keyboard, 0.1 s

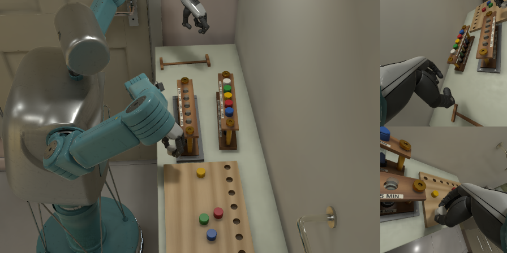R -51 965 848, 0 100 0, 77 0 -64, 21, tips 15 28 124, 21 64 125, 4 65 125. L 23 855 1326, 0 100 0, -81 0 59, 19, tips 17 -23 106, 17 -71 107, 6 -43 75. Base. Camera 1066, 0 72 70, 100 0 0

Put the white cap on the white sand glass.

R> d3 r15 w15 q3 x15 thumb 0 2 -1 index 0 -1 -1 L> x1
